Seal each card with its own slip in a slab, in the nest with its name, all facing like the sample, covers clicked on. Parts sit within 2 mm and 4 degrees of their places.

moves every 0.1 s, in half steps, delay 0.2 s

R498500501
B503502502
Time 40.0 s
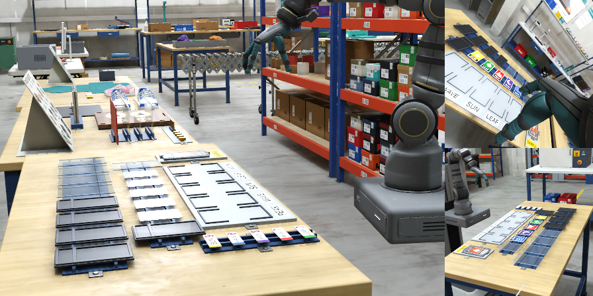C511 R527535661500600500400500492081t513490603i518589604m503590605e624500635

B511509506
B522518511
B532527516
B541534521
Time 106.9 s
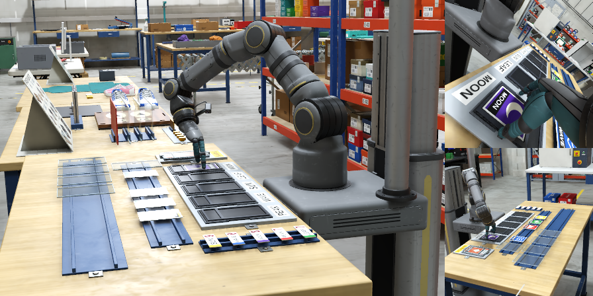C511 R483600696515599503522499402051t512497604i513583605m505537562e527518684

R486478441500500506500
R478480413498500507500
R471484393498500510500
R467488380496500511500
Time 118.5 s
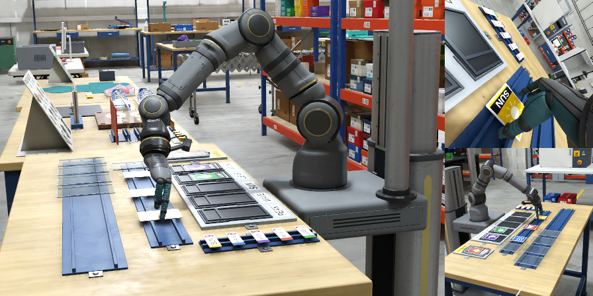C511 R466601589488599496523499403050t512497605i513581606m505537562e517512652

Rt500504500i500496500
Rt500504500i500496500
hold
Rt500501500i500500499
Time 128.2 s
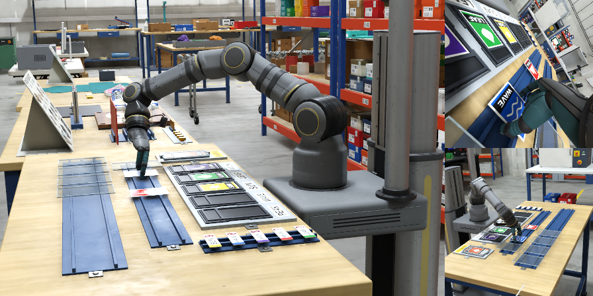C511 R444603680488599496522499403041t512502604i512575605m505537560e511532683

R545466451502500493500
R562470431501500492500
R579478413502500490500
R585482403502498490500
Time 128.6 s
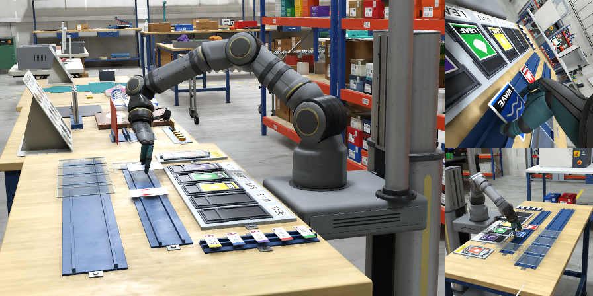C511 R450597674490600497522499402041t512502604i512575605m505537560e515526680

R590488399502498487500
R591490397502500487500
R591494397502500487500
R591496397502500487500
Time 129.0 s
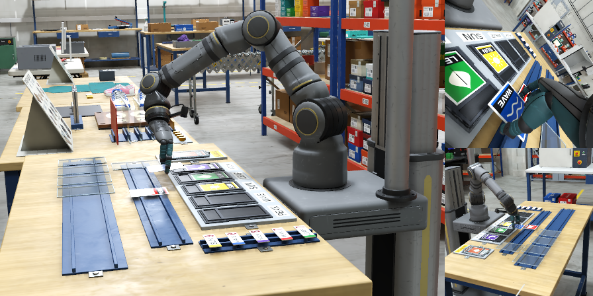C511 R465594658496600499523500403041t512502604i512575605m505537560e525513673

R591500397502500487500
R591502397502500487500
R591506397501500489500
R589508401501500489500
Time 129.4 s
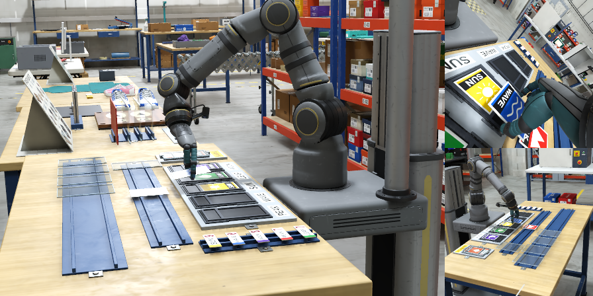C511 R481594640503600501522500402041t512502604i512575605m505537560e534504662

R579512413501500489500
R565514428501500489500
R545516448
R529516467
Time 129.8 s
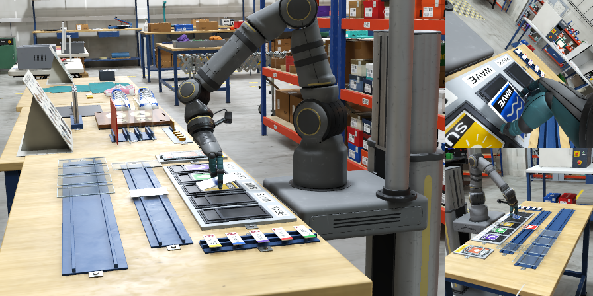C511 R497595623509600502522500402041t512502604i512575605m505537560e543500652

R516512481
R505506493499500498500
hold
R498500501
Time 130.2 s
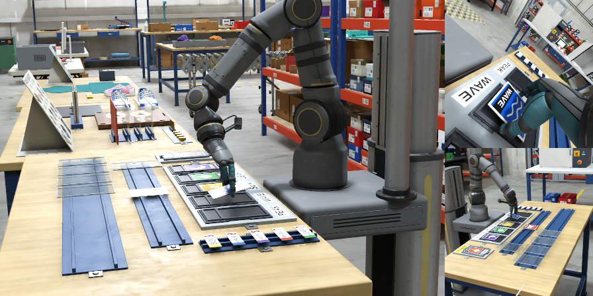C511 R502598617512599502522500402041t512502604i512575605m505537560e545500649

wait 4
R498500501
hold
hold
R497504503502498496500
R496508501502498493500
R496510501
